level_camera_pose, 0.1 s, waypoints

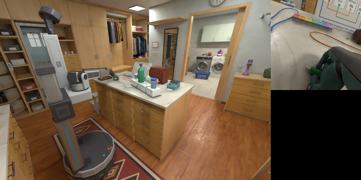R -364 599 1904, -15 95 28, 90 1 44, 3, tips 18 32 104, 18 64 104, 6 37 87, -9 31 78, -18 32 70. Base. Camera 1475, -1 39 92, 100 3 0
R409650726485595528590501544003t500500500i500500500m500500500r500500500l500500500 B500500500

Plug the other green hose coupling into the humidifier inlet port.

R409649726485595529590501544000t500504499i501493498r500500499
